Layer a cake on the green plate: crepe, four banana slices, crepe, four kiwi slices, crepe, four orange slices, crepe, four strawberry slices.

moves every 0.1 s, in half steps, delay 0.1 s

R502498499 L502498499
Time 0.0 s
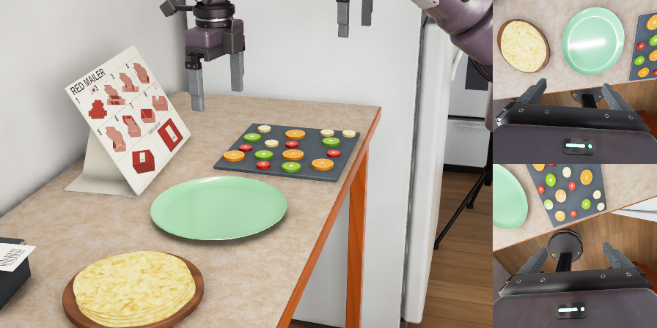C525 R553587609500600500552500585110e629508616 L483597528500600500552500585110e526516466

R502492499 L503492497
R503480497e493482498 L503480497e498484507
R503464497e494466499 L503464500e498466507
R504458499e493460501 L504456499e498460510
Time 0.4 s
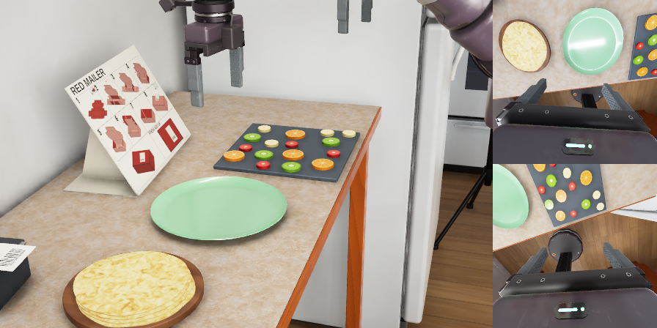C525 R553584609500600500552500585110e629506616 L483594528500600500552500585110e526515466

R504462499e493462501 L503462497e496464508
R503474500e493472501 L502474499e496474508
hold
R502500499
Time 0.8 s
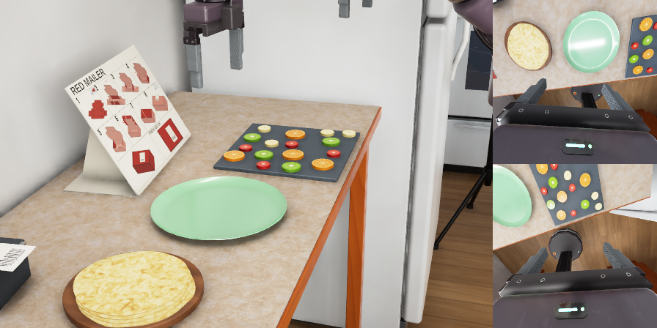C525 R554577609500600500552500585110e629498616 L483587527500600500552500585110e526506466

hold
hold
hold
B502501501
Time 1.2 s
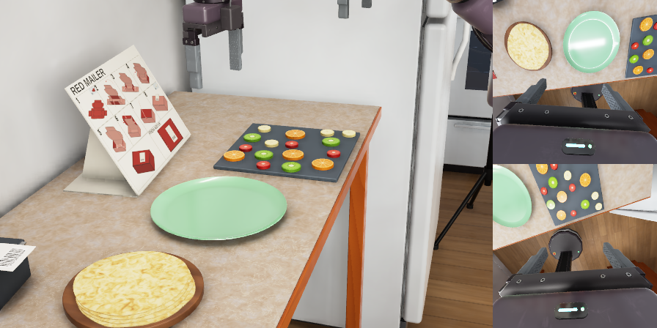C525 R553577609500600500552500585110e629498616 L483587528500600500552500585110e526506466

B508505507
B518512516
B528518525
B534523530
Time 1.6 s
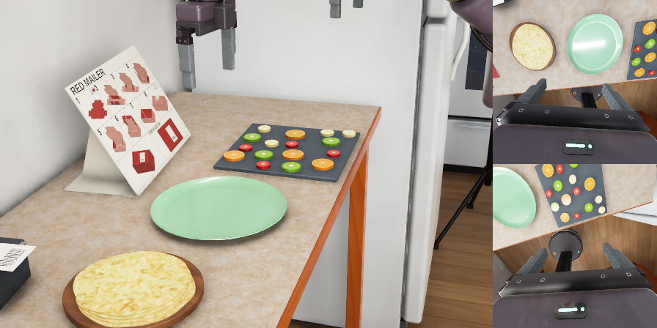C525 R546577607499600500550501587110e622498616 L478586523499600500550501587110e523506464

B537525533
B536524532
B531521528
B523516521
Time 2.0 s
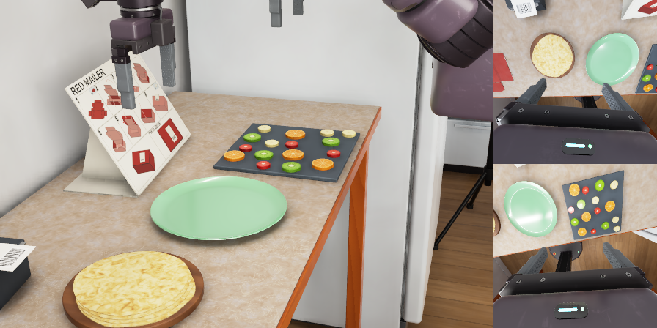C525 R514578596501600500541500591110e592498613 L455588506501600500541500591110e509506452

B513509512
hold
hold
hold
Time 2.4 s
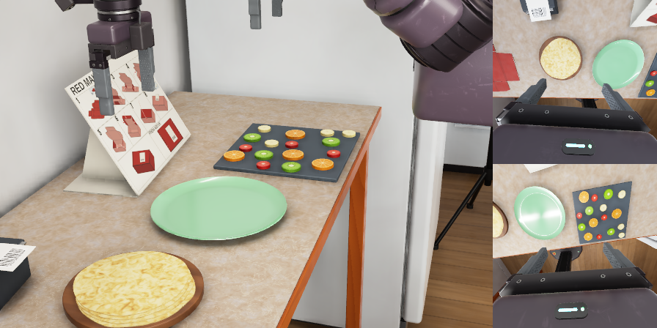C525 R507577591500600500538500593110e580498611 L450587500500600500538500593110e503506445

hold
hold
hold
hold
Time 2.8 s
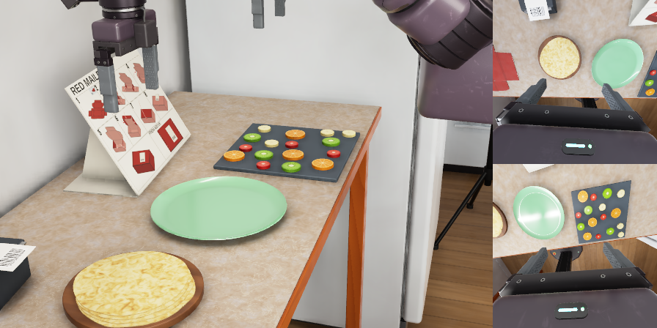C525 R507577592500600500538500593110e580498611 L451587501500600500538500592110e503506447

hold
hold
hold
R526528525500490500460 L506546498500500500460
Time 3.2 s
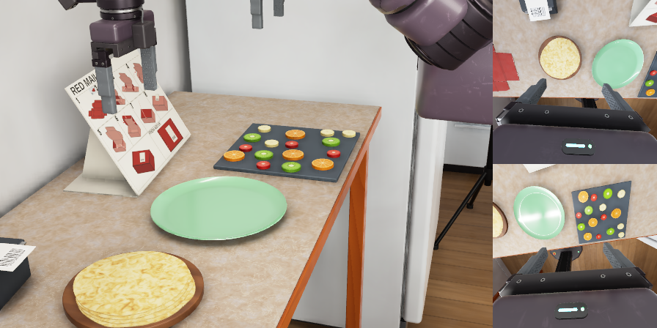C525 R507577592500600500538500593110e580498611 L451587500500600500538500593110e503506446

R549558550500482500460 L506594495500502500460
R560568560500480500460 L507612496500502500460
R560566560500478500460e546530540 L509608498
R561566558500478500460e543534537 L510606497500502500500e468570495
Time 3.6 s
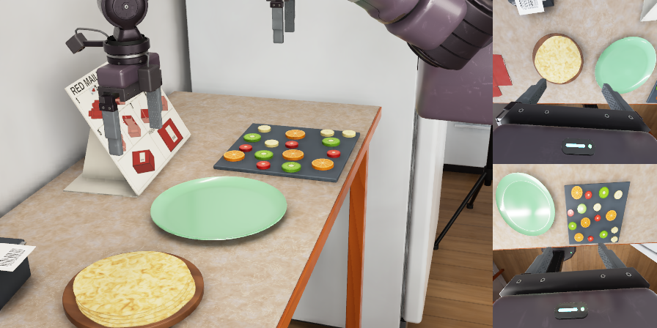C525 R517589602500600500525500597083e587503619 L451607499500600500539500592108e499514444

R561564556500478500472e544552544 L509604495501502502460e468580495
R559564555500478500500e544558541 L508606494501502502460e472580497
R559566555500478500500e543562537 L506608495501502502460e478574505
R559566555500480500500e545568533 L505608496500502500472e480576511
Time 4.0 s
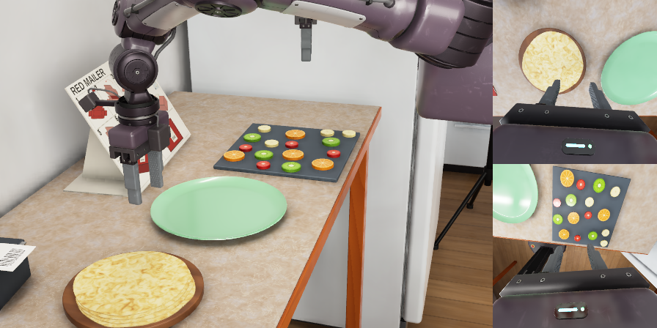C525 R529604616500600499508501600048e599514629 L453631499500600500540500592050e493530442

R559568555502480499500e550578532 L503600497
R556568555503478500500e549582525 L504576499
R556568555501478502500e548578515 L502548499
R556570552500478500500e545570507 L503522497
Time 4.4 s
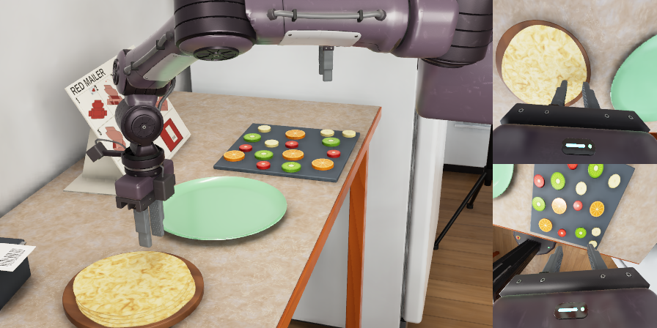C525 R541620628500600500492500600048e611532636 L453650499501600500541500591029e490543445

R555572551502478499500e538562502
R552574548503478500500e534550498
R547578544501478502500e526534497
R536584535500478500500e507522499
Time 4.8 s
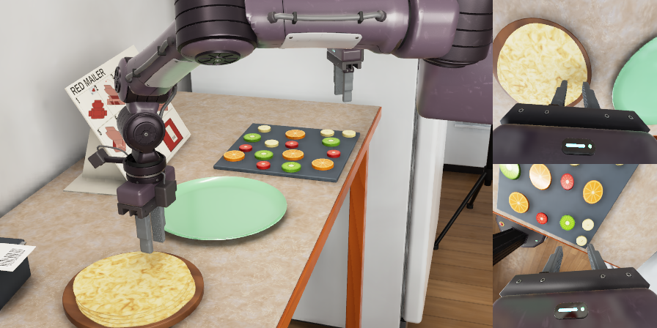C525 R553637640500600500475500597048e622546636 L454652499500600500541500591029e489544445

R525586524500480500500e491516502 Le497504505
R515570511501488502500e483510504
R506546501e483504504
R500520497e485502504
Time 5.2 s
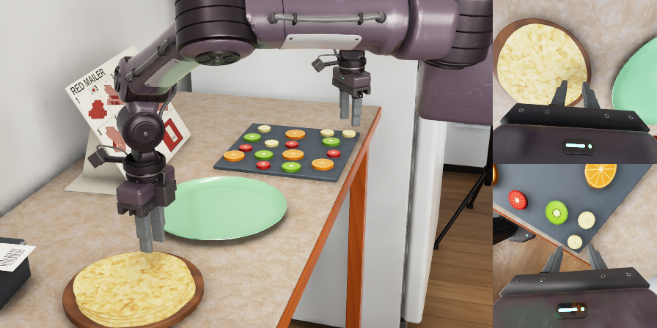C525 R558654645500600499464501593048e623550636 L453652499500600500541500591029e489545445

Re488500502
hold
hold
hold
hold
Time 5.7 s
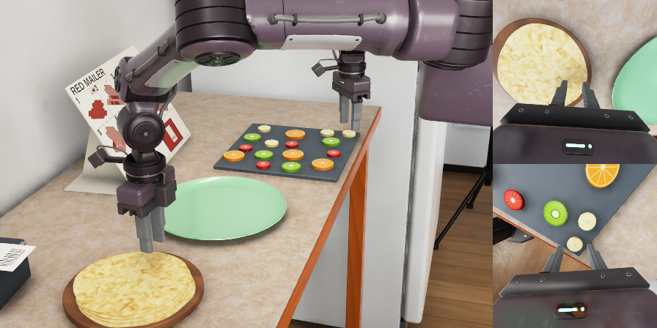C525 R557656645500600500464500593048e622551637 L453652499500600500541500591029e489545445

R502496496 L502498496
hold
R502496496 L502498496
hold
hold
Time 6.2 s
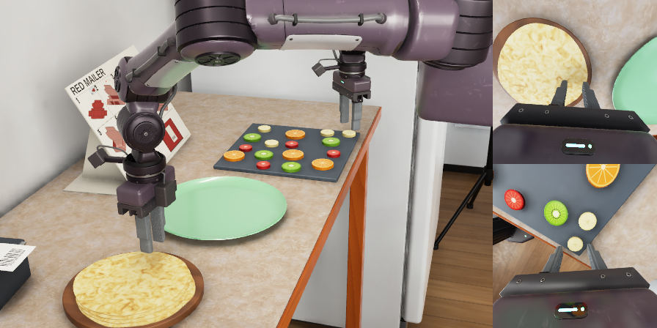C525 R558656645500600500464500593048e623551636 L454652498500600500541500591029e489545445

L497520497
L495538497
L496536495
L500524497
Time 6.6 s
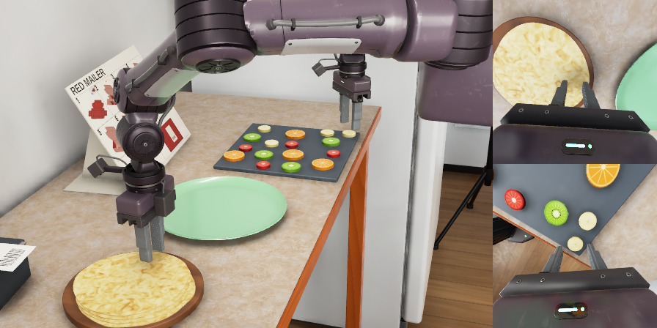C525 R557656645500600500464500593048e623551636 L453657498500600500541500591029e489547446

L503514497501500502500
L503508497
L502510496
hold
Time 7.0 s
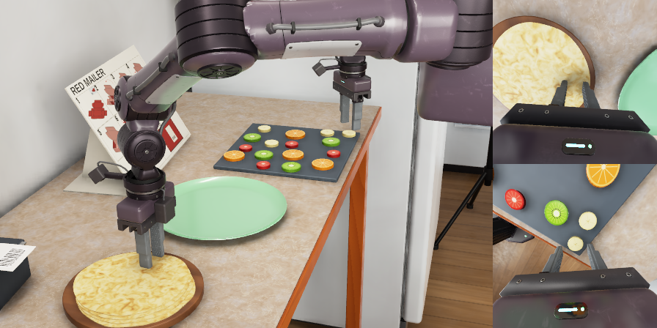C525 R558655645500600500464500593048e623551636 L452659498499600500541500591029e489549447

hold
L503506497502500499490
L504502499502500499490
L504502499502500499490
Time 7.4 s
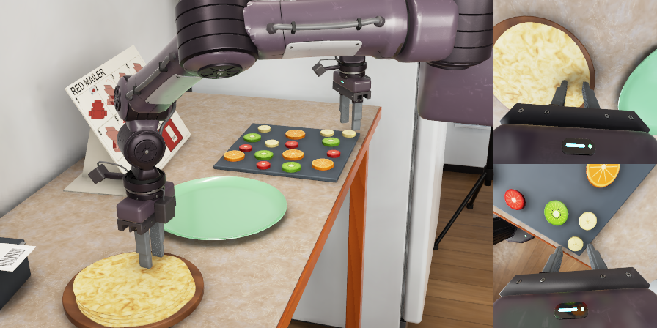C525 R558656645500600500464500593048e622551637 L452659498499600500541500591029e489549447

hold
hold
hold
hold
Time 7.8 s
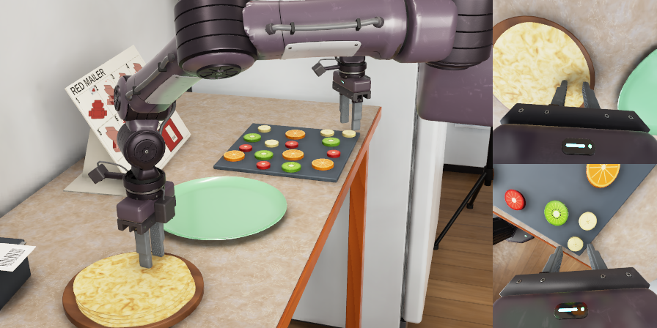C525 R558656645500600500464500593048e622551636 L453659498499600500541500591023e489549447

L503502497500500500490
L503502497500500500490
L503504497502500499490
hold
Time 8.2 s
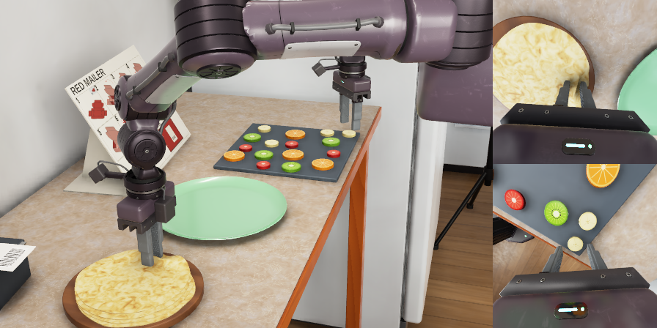C525 R558656645500600500464500593048e623551636 L453659499499600500541500591013e489549447

L503502497500500500495
L503502497500500500495
hold
hold
hold
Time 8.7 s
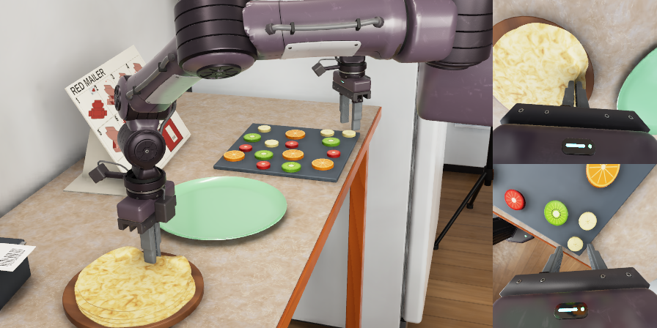C525 R558656645500600500464500593048e623551636 L453659499499600500541500591003e489549447

hold
L504470499
L508436504e502464493
Re491500502 L510418510e502458496
L514418514e504458499
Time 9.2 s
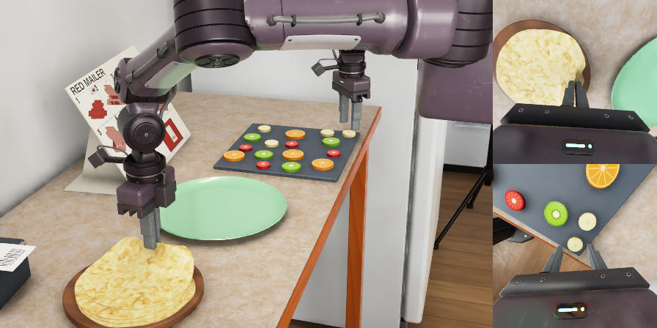C525 R557655645500600500464500593048e622550637 L453650500499600500541500591003e489545445

L517418517
L519412523
L525414531
L530420543
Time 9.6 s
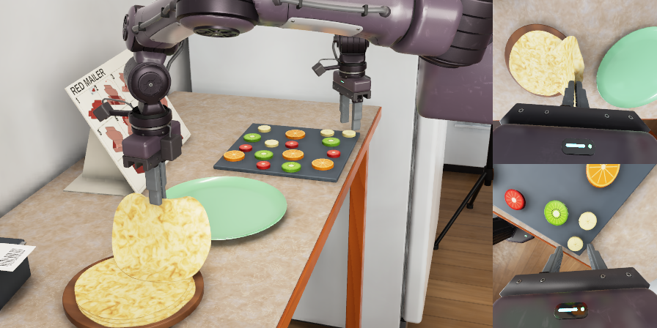C525 R558656645500600500464500593048e623551636 L457631505499600500541500591003e491536443

L536440553
L540464561e498480548
L536502559e495498556
L530532555e493514560
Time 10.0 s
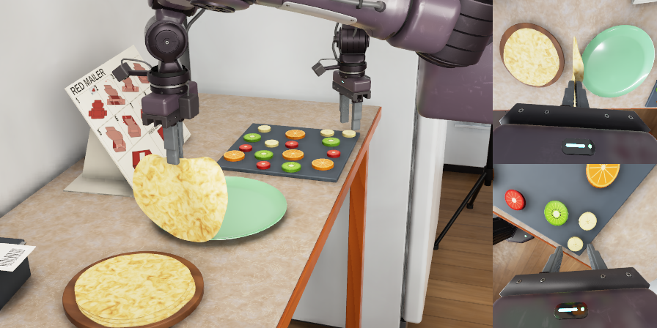C525 R557655645500600500464500593048e623551636 L465620518499600500541500591003e491530450

L529544557
L528540560
L531540563
L533540566
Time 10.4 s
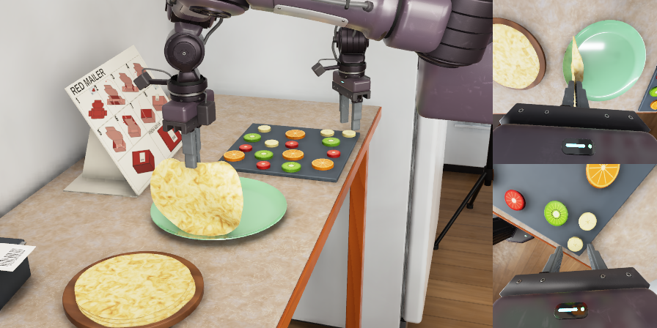C525 R557656645500600500464500593048e623551636 L471630531500600500541500591003e490534462

L534546563
L531552560
L527558555e515534568
L526560551
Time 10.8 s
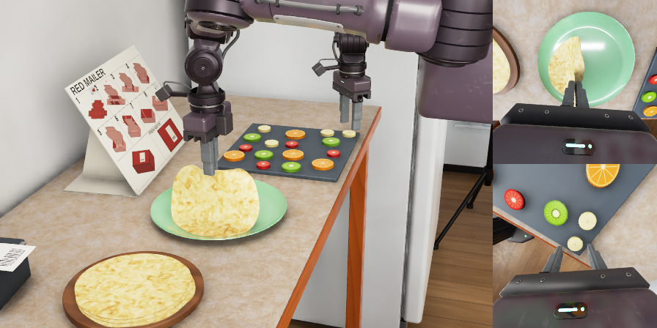C525 R558656645500600500464500593048e623551636 L477641546500600500541500591003e490542477

L527552555
L530546558
L530536558
L526528551
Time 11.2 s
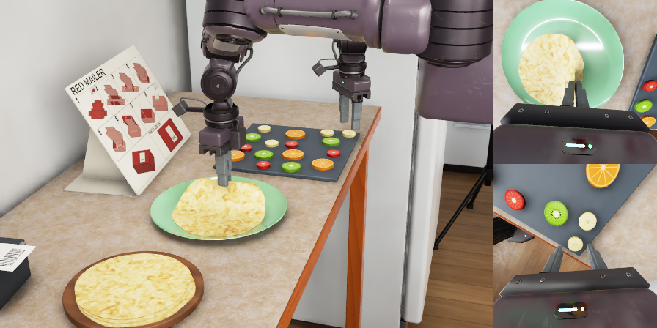C525 R557656645500600500464500593048e623551636 L483653559500600500541500591003e495550491

L517530527
L504534502e511538514
L496532485
L493526482500500500506
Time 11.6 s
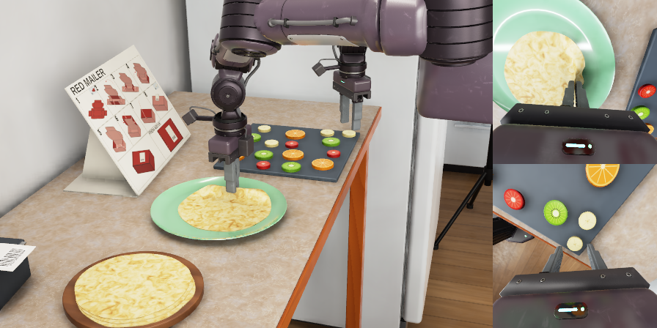C525 R558656645500600500464500593048e623551636 L485660565500600500541500591003e500557499

L497514487500500500500
hold
hold
hold
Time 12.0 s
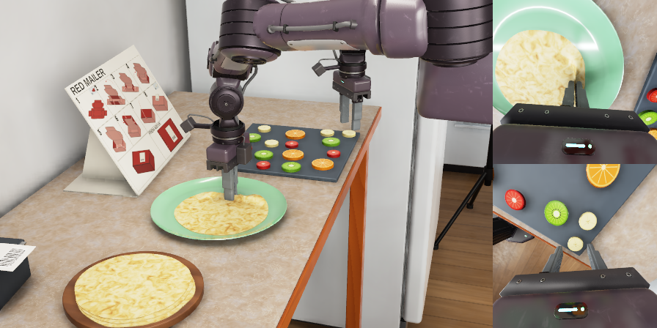C525 R558656645500600500464500593048e623551636 L485663563500600500541500591007e499560498

hold
L500502497500500500505
L503502500
L505502503500500500508
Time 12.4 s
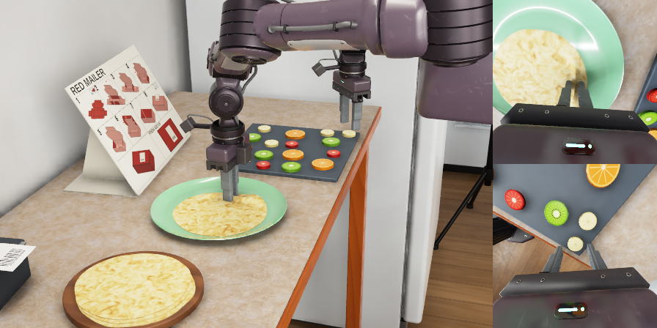C525 R558656645500600500464500593048e623551636 L485663563500600500541500591013e499560498

L505502506
L506502508500500500508
L509502508
L509502508
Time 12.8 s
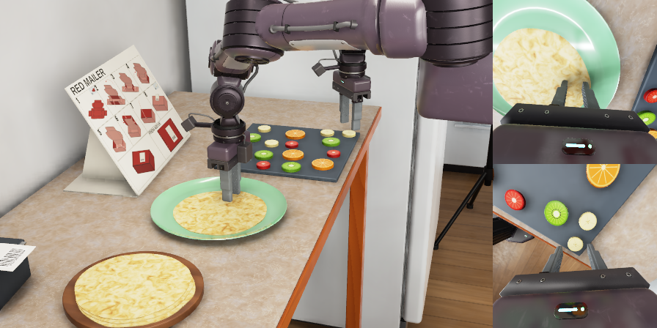C525 R557656645500600500464500593048e622551636 L485663565500600500541500591028e501560500

hold
hold
hold
R499520496
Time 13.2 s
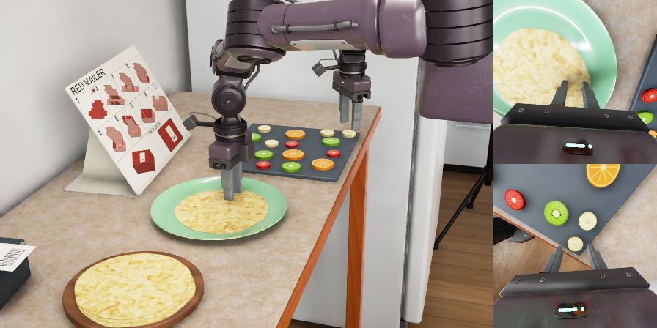C525 R558656645500600500464500593048e623551636 L486663566500600500541500591028e501560501

R499540496500500500483
R500530497
hold
hold
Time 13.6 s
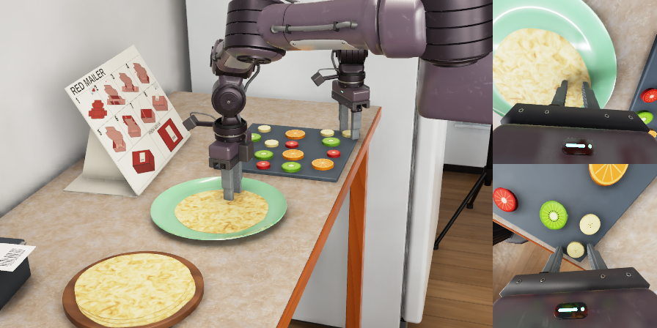C525 R557662645500600500464500593048e619551637 L486663566500600500541500591028e501560501

hold
hold
R500494497 L503498497
R495476491 L502478493
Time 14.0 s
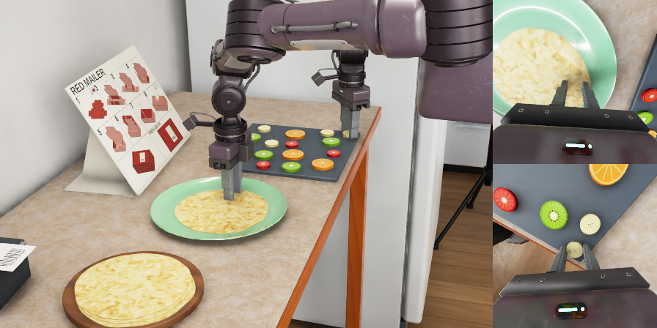C525 R557661645500600500464500593031e619552637 L486663566500600500541500591028e501560501

R483460480 L497454484
R462460454 L482448456
R440468430 L469458427e464466434
R429480421 L460474414e463470427
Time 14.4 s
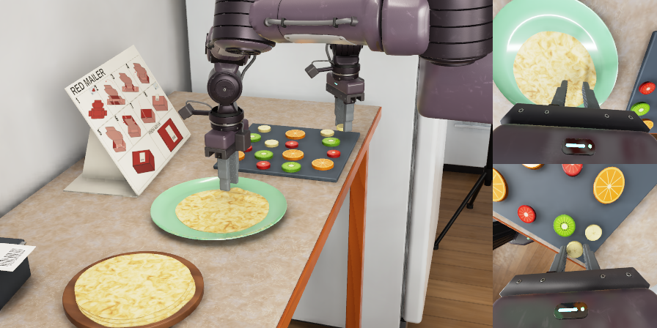C525 R551654638499600500464500593031e618551637 L483654560499600500541501591029e497556495

R428488419e417500506 L457484411e471482428
R431492422 L459490409e474488428
R431492422500500500500 L460492411e481484430
R432496421 L462498410500500500500e485490429
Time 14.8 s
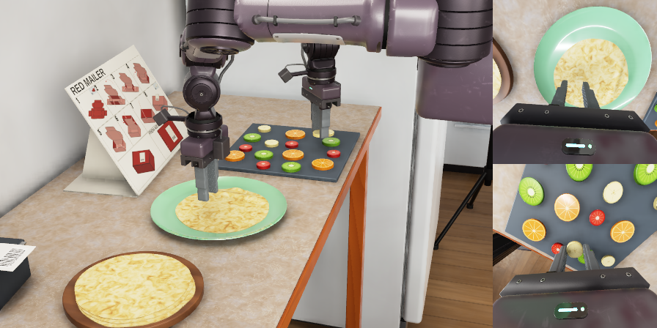C525 R535652620500600500464500593031e602550638 L474651540500600500541500591029e490550477

R431496422 L459496412e490490431
R432498421 L459500409e494494433
R429496421 L459498409e498494434
R429496421 L459500409e502496439
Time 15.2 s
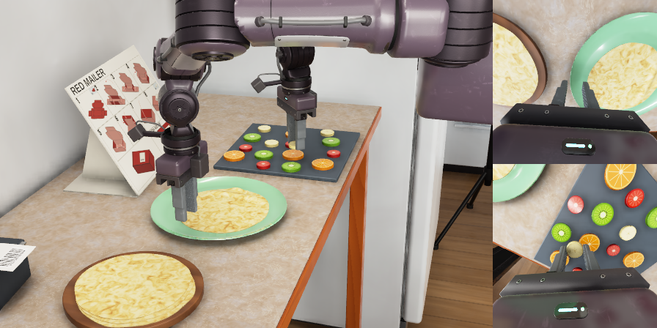C525 R520652603500600500464500593031e581550634 L465651520500600500541500591029e488548460

R432498421 L459502409e504492445
R431500422 L460504411
R431500422 L464506418
R432500421 L479506450
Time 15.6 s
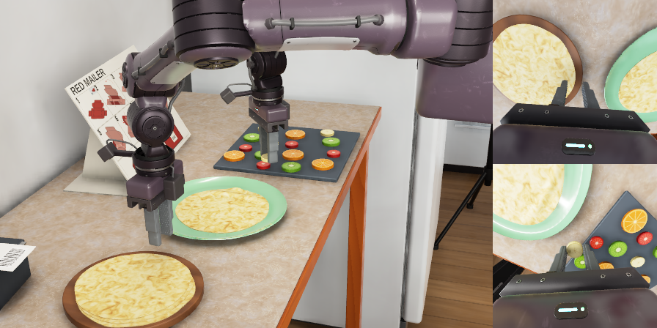C525 R504652585501600500464500593031e562551624 L456652501500600500541500591029e489546446

R429500424
R430502425
R433504425
R433504425
